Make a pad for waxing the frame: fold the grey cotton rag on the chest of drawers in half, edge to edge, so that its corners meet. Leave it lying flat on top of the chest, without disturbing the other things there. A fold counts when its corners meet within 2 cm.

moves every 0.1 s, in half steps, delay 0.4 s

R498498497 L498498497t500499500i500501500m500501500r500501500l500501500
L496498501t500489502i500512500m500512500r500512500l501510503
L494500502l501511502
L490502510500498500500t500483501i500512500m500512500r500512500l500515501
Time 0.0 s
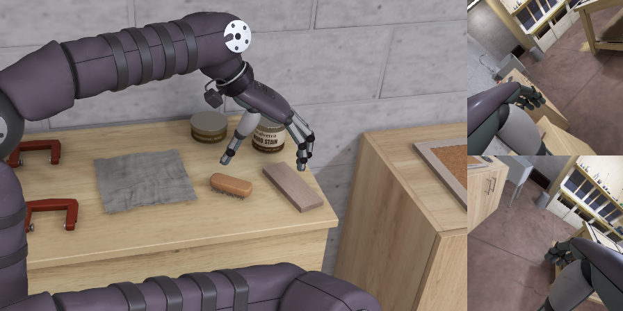C535 R555665350500600500600500501114t515476637i521609641m504609641r487610636l472611618e444600312 L518651466500600500400500499114t515524637i521391641m504391641r487390636l472389618e427597404

R497498500 L484504516500496500500t500486500i500512500m500512500r500512500l500512500
L478506525500494500500t500488500i500512500m500512500r500512500l500512500
L471508532500494500500t500488500i500512500m500512500r500512500l500512500
L464512540502494499500t500489500i500512500m500512500r500512500l500512500
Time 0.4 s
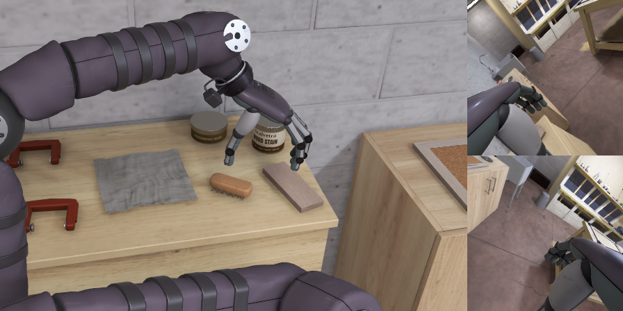C535 R555665350500600500600500502114t515476637i521609641m504609641r487610636l472611618e444600312 L517651466500600500400500498094t515512640i521403641m504403640r488402636l473402621e427597404

L458514549502492499500t500495500i500502500m500503500r500506500l500503500
L453518558502490499500t500492500i500505499m500502499r500505500l500501500
L446522565500488500500t500501500i500505500m500505500r500504500l500502500
L440528571500488500500t500501500i500505500m500505500
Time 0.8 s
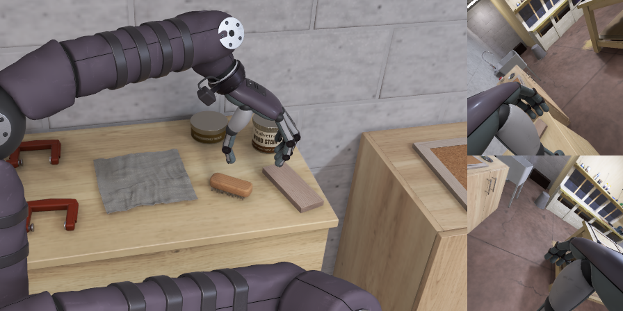C535 R555665350500600500600500501114t515476637i521609641m504609641r487610636l472611618e444600312 L513653472500600500400500495062t515495639i521418641m504418641r488418636l473418621e428597404

L436534579500486500500t500501500i500503500m500504500
L432542584500486500500t500492499i500505499r500501500
L430548588500484500500t501478498i500512498m500505499
L430554585500486500500t500497500i500502500m500502500
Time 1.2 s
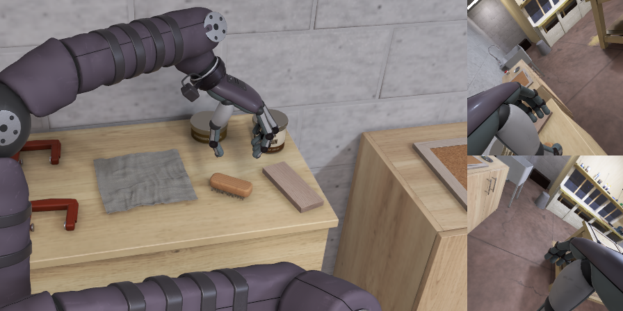C535 R555665350500600500600500501114t515476637i521609641m504609641r487610636l472611618e444600312 L504657483500600500401500488053t515492640i521425641m504424640r488424636l473421621e429598406

L433560582501486502500t501492499i500504499m500504499
L440562574503488500500t499512501i500493501m500498501
L447562567503488500500
L453558558502490499500
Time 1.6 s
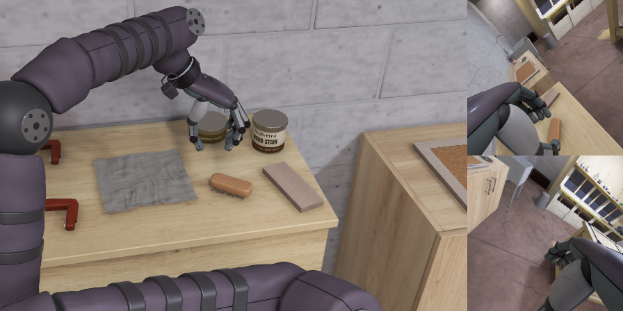C535 R555665350500600500600500501114t515476637i521609641m504609641r487610636l472611618e444600312 L493664497500600500402500480035t516479639i521433639m504427640r488425636l473422621e434600410

L457554550500490500500t500504500
L463546541500492500500
L468540535500494500500
L475534527502496499500
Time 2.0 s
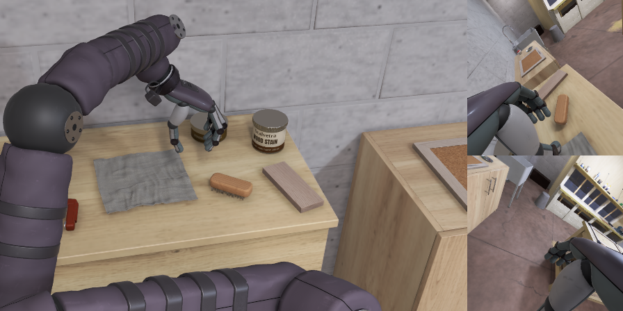C535 R555665350500600500600500501114t515476637i521609641m504609641r487610636l472611618e444600312 L482677512500600500404500472048t515489640i521427640m504426641r488425636l473422621e443606420

L481528521502496499500
L486520515
L488510511500498500500
L493504505500498500500
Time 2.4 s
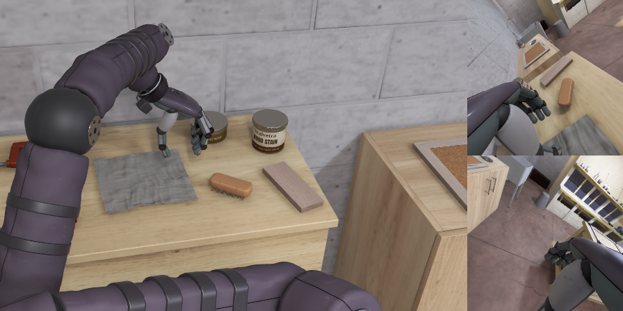C535 R555665350500600500600500501114t515476637i521609641m504609641r487610636l472611618e444600312 L476685519500600500405500468050t515490639i521426640m504426641r488425636l473422621e446611426

hold
hold
hold
L499498498
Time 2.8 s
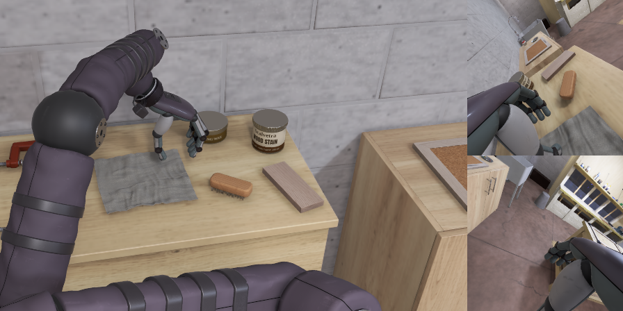C535 R555665350500600500600500501114t515476637i521609641m504609641r487610636l472611618e444600312 L474688521500600500406500467050t515490639i521426640m504426641r488425636l473422621e446613428

hold
L498496497
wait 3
Lm500501500r500501500l500501500
L498500497t500489500i500511500m500512500r500512500l500512500
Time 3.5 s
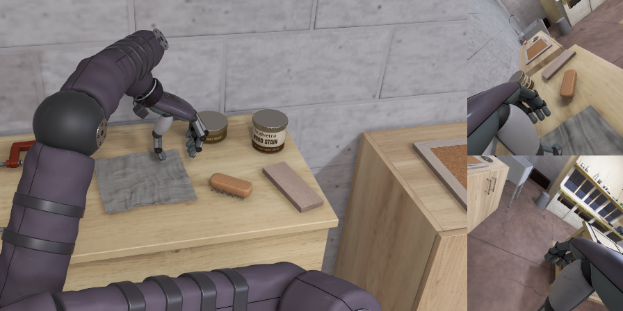C535 R555665350500600500600500501114t515476637i521609641m504609641r487610636l472611618e444600312 L474688521500600500406500467050t515490639i521426640m504426641r488425636l473422621e446612428

L497504495r500512500
L497512492i500511500m500511500r500511500l500511500
L497520492t500498500l500505500
L498530490500498500500t500499500
L496536488t500497500
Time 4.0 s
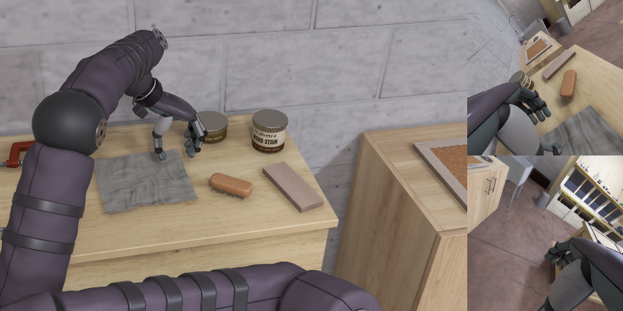C535 R555665350500600500600500501114t515476637i521609641m504609641r487610636l472611618e444600312 L474689521500600500406500467033t515483639i521435640m504435641r488434636l473431621e446612428

L498540490t500499500
L497540492t501493499i500504499m500502499
L497538495t500497500i500501500m500501500
L498530497t501492499i500503499m500502499
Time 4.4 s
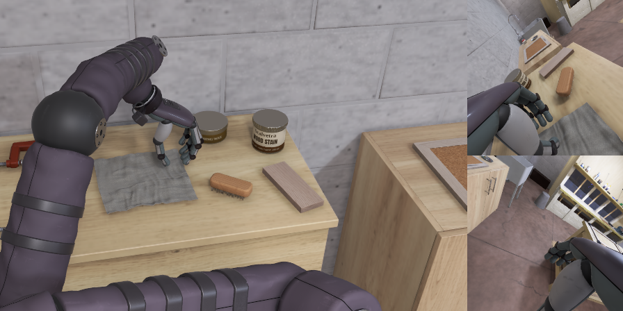C535 R555665350500600500600500501114t515476637i521609641m504609641r487610636l472611618e444600312 L474694519500600500406500466025t515479639i521439640m504439641r488438636l473436621e446612428

L499520498t500502501i500498501m500499500
L499512498
hold
hold
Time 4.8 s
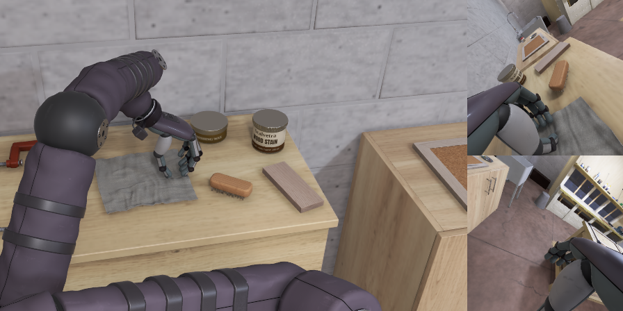C535 R555665350500600500600500501114t515476637i521609641m504609641r487610636l472611618e444600312 L474701519500600500406500466018t515474639i521441640m504441640r488439636l473436621e447613429

Lt499504500
Li500498500
Lt499505500
Lt499498501i500503501m500504501r500505500l500505500
Lt500498501i500503501
Lt500497501i500503501m500505501r500505500l500505500
Lt500495500i500505500m500506500r500505500l500505500
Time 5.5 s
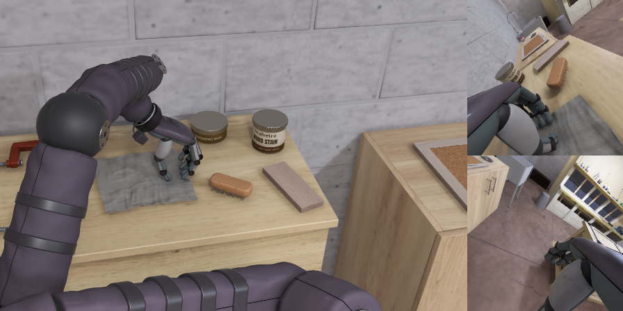C535 R555665350500600500600500501114t515476637i521609641m504609641r487610636l472611618e444600312 L474702519500600500406500466020t515475639i521441640m504440640r488439636l473436621e447614429

Lt500495500i500505500m500506500r500505500l500505500
Lt500495500i500505500m500506500r500506500l500505500
Lt500495500i500505500m500506500r500506500l500505500
Lt500494500i500505500m500506500r500506500l500505500
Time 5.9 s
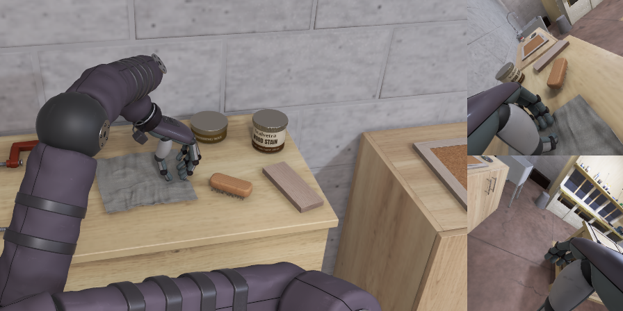C535 R555665350500600500600500501114t515476637i521609641m504609641r487610636l472611618e444600312 L474702519500600500406500466012t515473640i521445641m504446641r488445636l473442621e447614429

Lt500494500i500505500m500506500r500506500l500505500
Lt500494500i500505500m500505500r500506500l500506500
Lt500498499i500506499m500504499
Lt501482494i499509496m500506497
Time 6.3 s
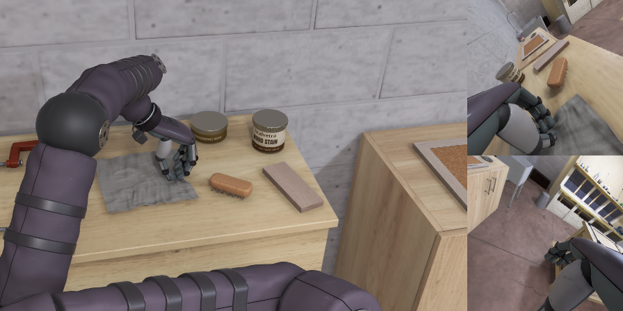C535 R555665350500600500600500502114t515476637i521609641m504609641r487610636l472611618e444600312 L473702519500600500406500466000t515468640i521452641m504454641r487452636l473449621e447614429

Lt503468487i497516491m501510494
Lt505457480i496520488m501512493
Li497521488
L498498497500500497500
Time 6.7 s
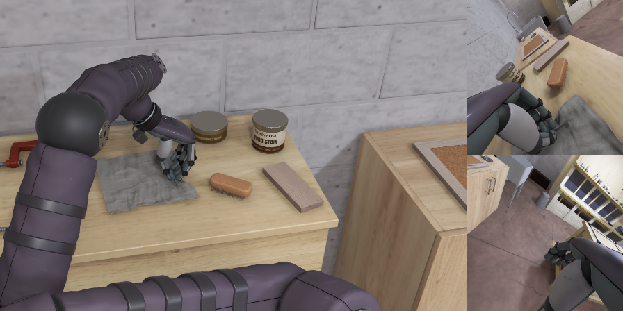C535 R555665350500600500600500501114t515476637i521609641m504609641r487610636l472611618e444600312 L474702519500600500406500466000t515468641i521455641m504457641r487458636l473455621e447614429

L494490495503500493500
L487478492507500485500i495522488
L476466490508500477500i495523488
L465460485511500470500t504460480
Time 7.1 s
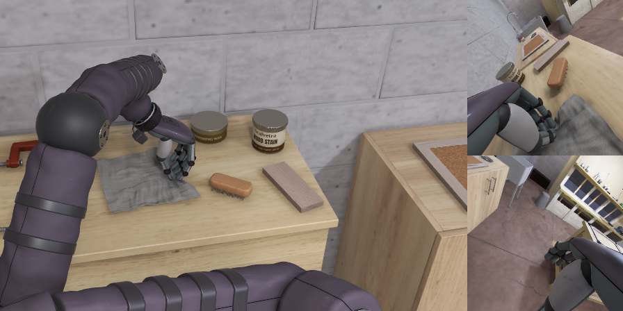C535 R555665350500600500600500502114t515476637i521609641m504609641r487610636l472611618e444600312 L473702519500600500406500466000t516465640i522453641m504459640r487458636l473455621e447614429

L459464483510500466500
L459470483512500462500
L460476484512500462500
L464482486512500465500
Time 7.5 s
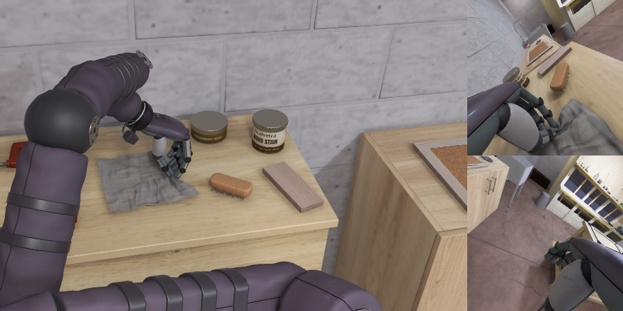C535 R555665350500600500600500501114t515476637i521609641m504609641r487610636l472611618e444600312 L471697518512599505407513466000t516464640i523453642m504459640r487458636l473455621e442611427

L469486490511500470500t504460480
L477490492508500477500
L485494493506500484500
hold
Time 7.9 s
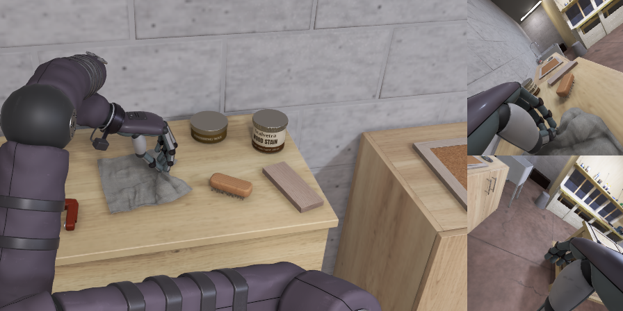C535 R555665350500600500600500501114t515476637i521609641m504609641r487610636l472611618e444600312 L466693516531594512411533468000t515464640i522453642m504459640r487458636l473455621e437609425

hold
hold
hold
hold
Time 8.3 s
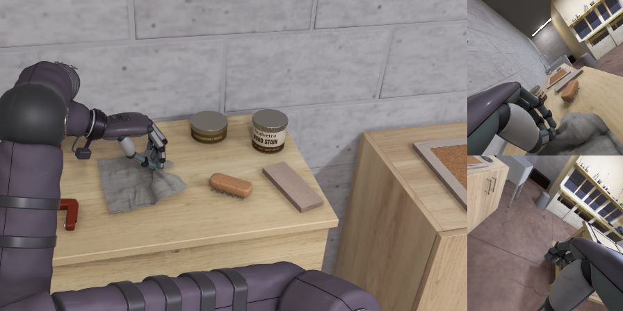C535 R555665350500600500600500502114t515476637i521609641m504609641r487610636l472611618e444600312 L463691515544588517417547470000t515464640i522453642m504459640r487458636l473455621e434610426

L498498497500500497500
L495496496501500492500
L492496496506500484500
L492496496510500476500
L488498494513500469500
L485496493512500465500
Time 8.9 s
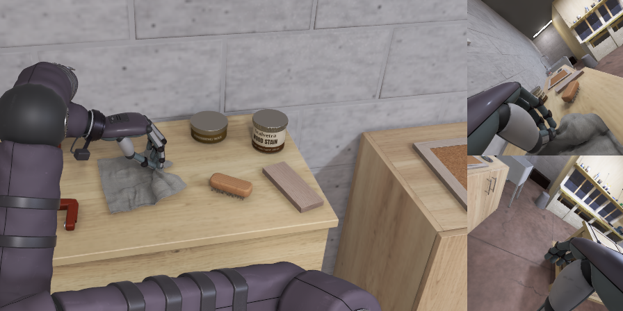C535 R555665350500600500600500502114t515476637i521609641m504609641r487610636l472611618e444600312 L463691515545587517418548470000t515464640i522453642m504459640r487458636l473455621e434610427

L480496492512500462500i495524487
L477496492512500462500
L473498490514500464500
L473498490511500468500
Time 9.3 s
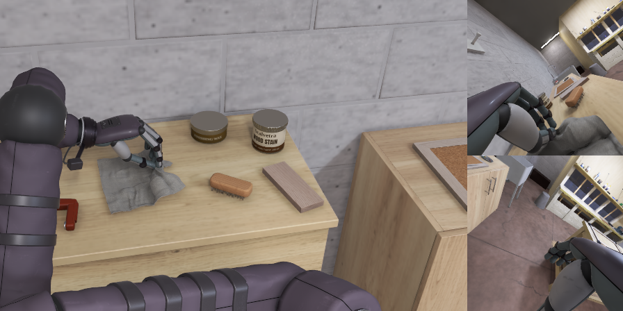C535 R555665350500600500600500501114t515476637i521609641m504609641r487610636l472611618e444600312 L462690514559577522427563473000t515464640i523453642m504459640r487458636l473455621e432612430

L479500491510500476500t505470484
L487500492506500484500
L494498495
Lt501507502i499502498m500494501r500496500l500496500
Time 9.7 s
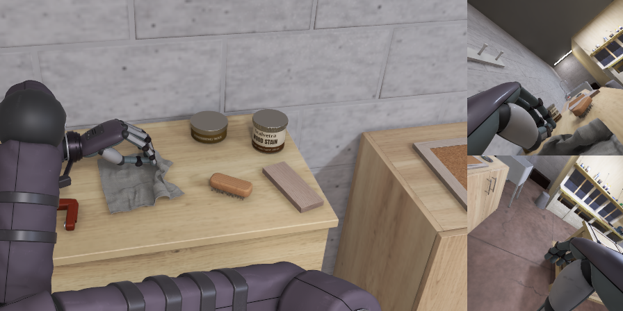C535 R555665350500600500600500501114t515476637i521609641m504609641r487610636l472611618e444600312 L458689513574561528443579479000t514455637i522453642m504461639r487458636l473455621e430618436

L499498498
hold
Lt501494498i498510495m500499500
Lt501490496i498512495
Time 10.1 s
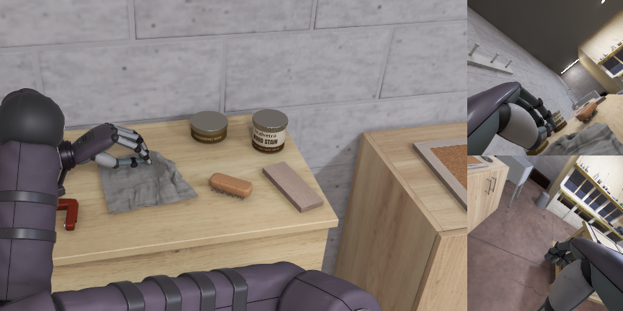C535 R555665350500600500600500501114t515476637i521609641m504609641r487610636l472611618e444600312 L457689513579555529449584481000t514455638i522452642m504460639r487458636l473454621e429620438

Lt501495498i499509496m500498501
Lt500502500i499506498m500497502
Lt500505501i499504499m499496502
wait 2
Li500504498
Lt499503500
Li500503498
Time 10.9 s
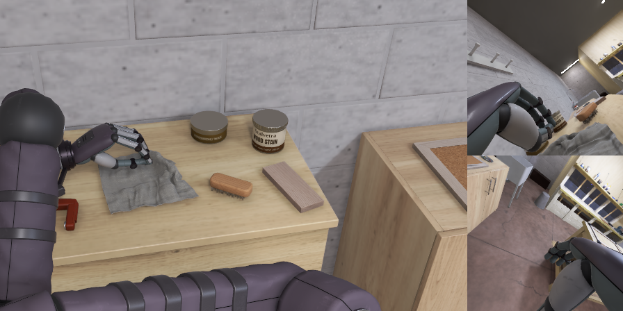C535 R555665350500600500600500501114t515476637i521609641m504609641r487610636l472611618e444600312 L457689513579555529449584481000t515458638i522450643m504458639r487454636l473451621e429620438

hold
Lt499505501i500500499m499494502r500497500l500498500
L500496500500502503500t499515502i500491501m498485503r500490500l499489501
L502494503497504510500t499525502i501483501m498480502r500481500l500484500
L503492508495508518500t500524501i500479500m501483499r501485499l500481500
L504490512494512523500i499486499m502486499r500489499
L505488514493514532500t501506500r500492500l500492499
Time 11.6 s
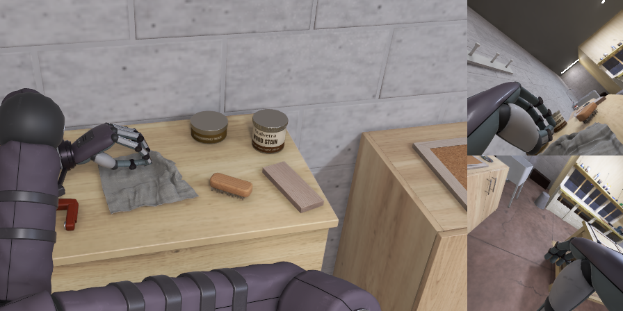C535 R555665350500600500600500501114t515476637i521609641m504609641r487610636l472611618e444600312 L457689513578555529448584481000t514464638i523450641m502451641r487451636l472448621e429620438

L507488517491516536500
L508486519492518540500i499500500m500499500
L507486520492518540500t500499500
L507488520492516540500
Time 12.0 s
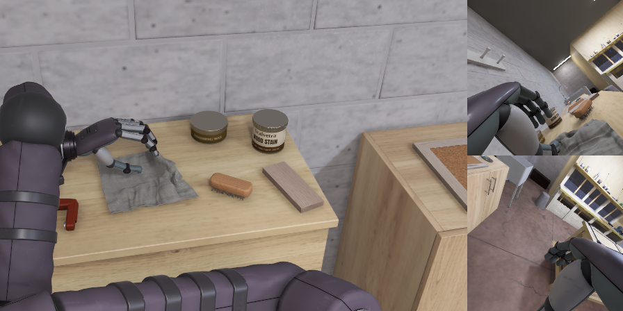C535 R555665350500600500600500501114t515476637i521609641m504609641r487610636l472611618e444600312 L457688514572566522437575482042t514487639i522429641m503431641r488433635l472429621e430619437

L509490520493516542500i500501499m501501499
L511492519494518541500
L512494521497518541500m500501500
L512498521497518541500
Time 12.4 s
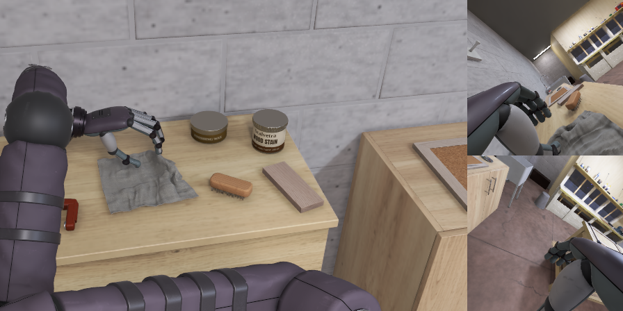C535 R555665350500600500600500501114t515476637i521609641m504609641r487610636l472611618e444600312 L458687518556582510419557486042t515486639i521429641m503430641r488430636l472427620e433618437

L512498521500518542500
L511502522500518542500
L511502522503516542500
L512506521503516542500
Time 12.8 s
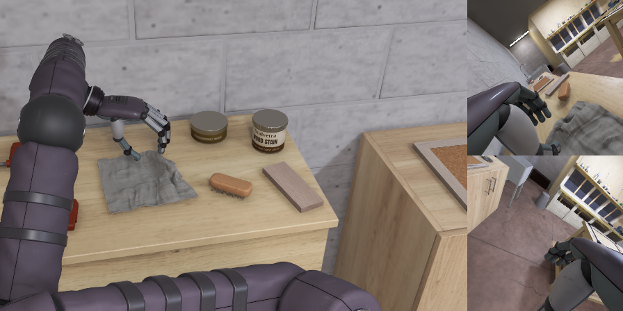C535 R555665350500600500600500501114t515476637i521609641m504609641r487610636l472611618e444600312 L459687521534594502406534494041t515486639i521430640m504431641r488430636l472427620e438621439

L515508521504518541500
L513510522506518540500
L512512521506518540500
L512512521508518539500
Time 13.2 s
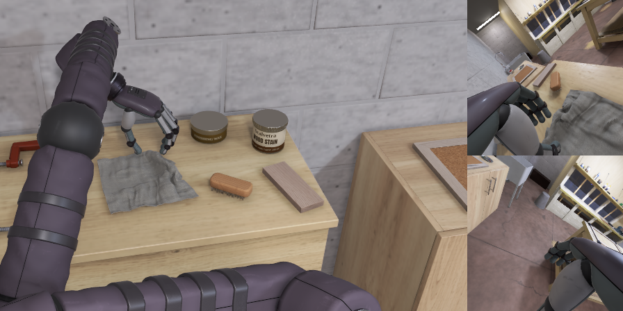C535 R555665350500600500600500501114t515476637i521609641m504609641r487610636l472611618e444600312 L459689525508600500400508505041t515486639i521430640m504431641r488430636l472427620e444627442

L511510519506516537500
L509510516506514533500
L507508510504512524500
L505504507503508515500
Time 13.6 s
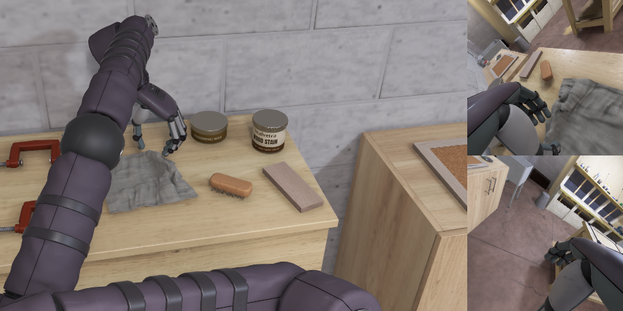C535 R555665350500600500600500501114t515476637i521609641m504609641r487610636l472611618e444600312 L461691530484599503403484516041t515486639i521430640m504431641r488430636l472427620e450634446

L501502502501504509500
hold
hold
hold
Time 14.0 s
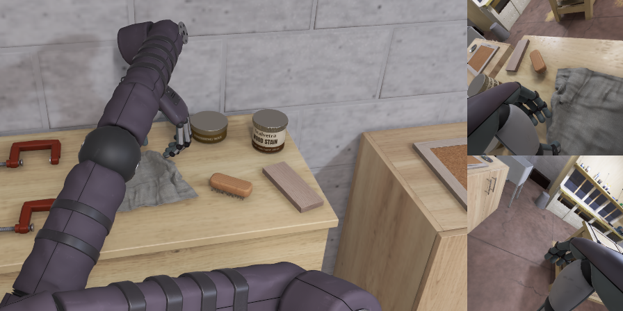C535 R555665350500600500600500501114t515476637i521609641m504609641r487610636l472611618e444600312 L461692533469595508408468522041t515486639i521430640m504431641r488430636l472427620e455641449

L499502498
L499506498
L499516498
L498526497
L500530497
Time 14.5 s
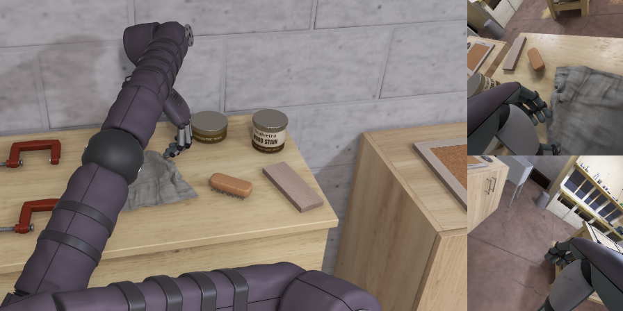C535 R555665350500600500600500501114t515476637i521609641m504609641r487610636l472611618e444600312 L461693533467594508409466523041t515486639i521430640m504431641r488430636l472427620e455642449

L500530497
L500524497
L499516498
L500506500502498499500
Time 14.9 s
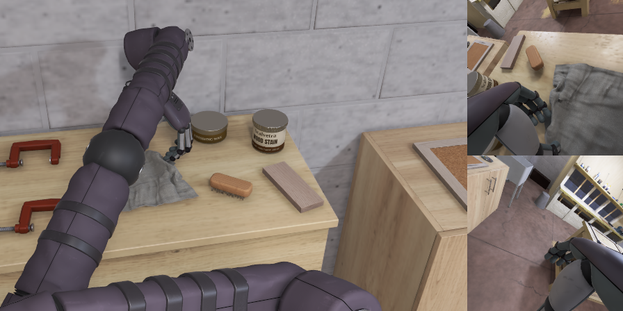C535 R555665350500600500600500501114t515476637i521609641m504609641r487610636l472611618e444600312 L462697533467594508409466523041t515486639i521430640m504431641r488430636l472427620e456642449

L498506501500492500500i500499501m500499500
L501504504500484500500
R499498498 L503504508500476500500m500497501
L505504511502468499500i500496501
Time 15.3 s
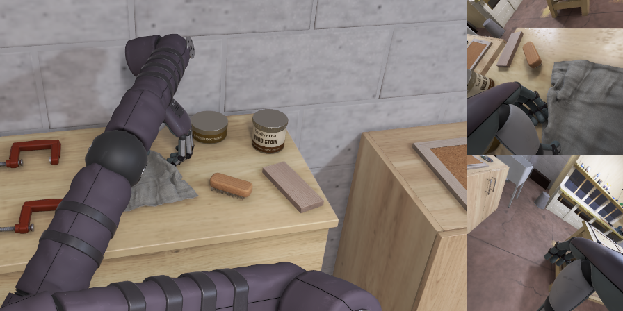C535 R555665350500600500600500501114t515476637i521609641m504609641r487610636l472611618e444600312 L462700533467594508409466522039t515486639i521432640m504432640r488430636l472427620e457642449

L506504515500464497500i500495502
L506504515500460497500m500496502
L504504517500460497500i500494502m500495502
L504504517500460497500
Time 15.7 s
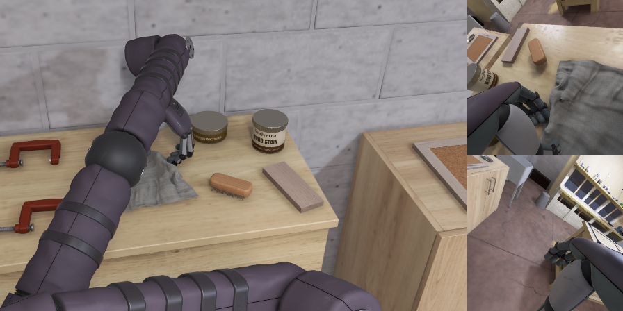C535 R555665350500600500600500502114t515476637i521609641m504609641r487610636l472611618e444600312 L463700534467594504406466511038t515486639i521434640m504433640r488430636l472427620e457643449

L503506518500460497500i500493502
L503506518502458496500i500493502
L500506517502458496500i500493502
L498506518502458496500i500492502m500496502
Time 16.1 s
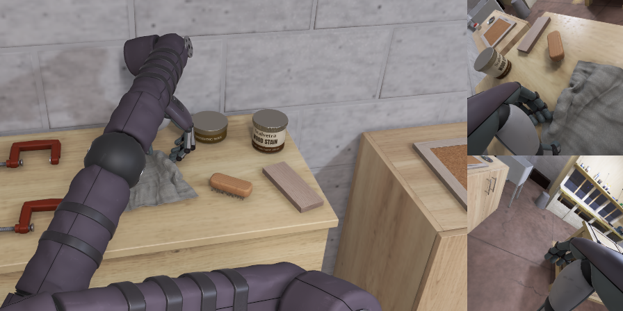C535 R555665350500600500600500502114t515476637i521609641m504609641r487610636l472611618e444600312 L464700537469595496406468488039t515486639i521433640m504431640r488430636l472427620e456644450

L497506520502460496500
L497508520502464496500i500492501
L496508515502468496500m499497501e508510504
L498508511502476499500e508510501
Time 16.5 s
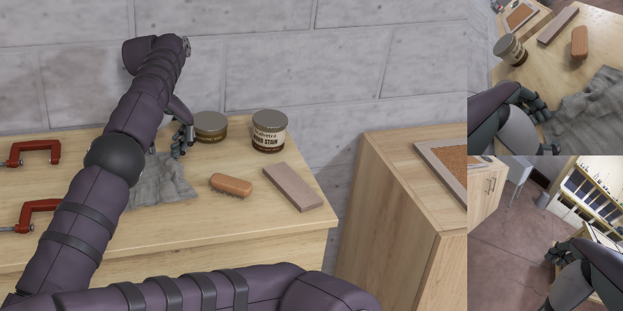C535 R555665350500600500600500501114t515476637i521609641m504609641r487610636l472611618e444600312 L465700540473596490411471465040t515486639i521432641m504430641r488430636l472427620e456644450

L497508507502484499500
L497506502500490500500i500493502
L497506500
hold
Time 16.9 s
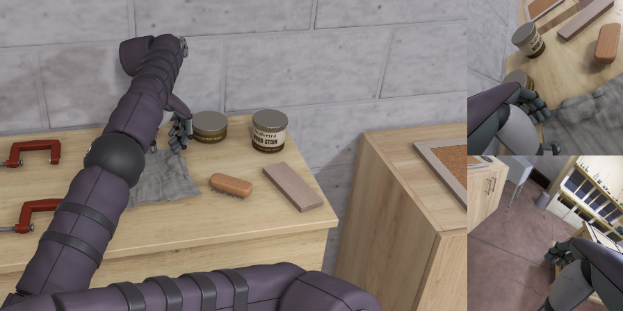C535 R555665350500600500600500501114t515476637i521609641m504609641r487610636l472611618e444600312 L465700543478597486419474448041t515486639i521430640m504430641r488430636l472427620e456644450

hold
L497500500m500498501
L499490498500502500500t500495500i500501501m500504500r500505500l500505500
L499472496504508495500i500504500m500505499
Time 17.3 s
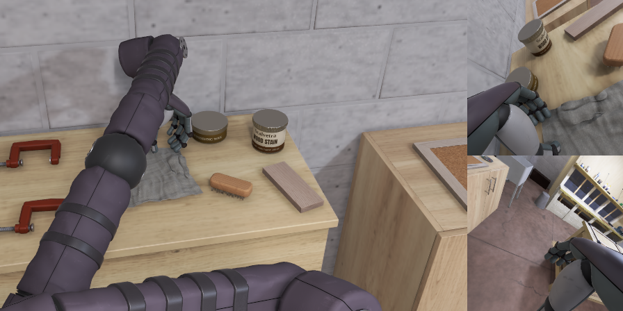C535 R555665350500600500600500502114t515476637i521609641m504609641r487610636l472611618e444601312 L465700543479597486421475444041t515486639i521430641m504430641r488430636l472427620e456644450

L503458490508514487500i500506499m500506499r500505500l500505500
L505454487511520480500t500496500i500507499m500506499r500505500l500505500
L507464485513524476500i500506500m500505500
L506476488513524476500t500497500
L506484488511522478500i500501500m501500500
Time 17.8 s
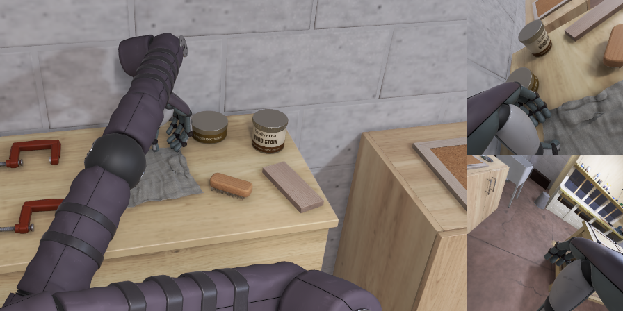C535 R555665351500600500600500502114t515476637i521609641m504609641r487610636l472611618e444601312 L465698543481597487419477446035t515482639i521432641m504433640r488434636l472432620e455642449

L505490489507516483500t501490498i500505498m500502499
L501492492506512488500t500498500i500502499m500501500
Lt501493499i500505499m500503500
L499496496t500504501i500497501m500499501
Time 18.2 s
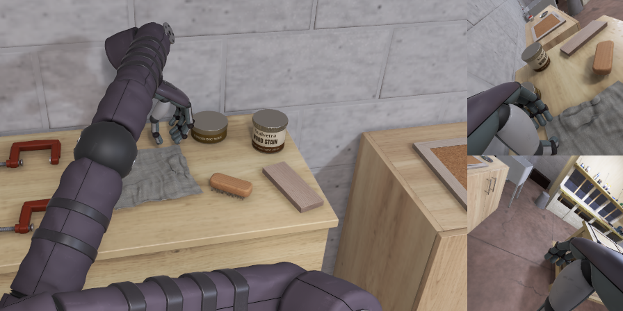C535 R555665350500600500600500501114t515476637i521609641m504609641r487610636l472611618e444601312 L468693542493600497410492457025t515479639i521439641m504439640r488439636l472436620e452635446

Li500497501
hold
hold
L499504498r500499500l500499500
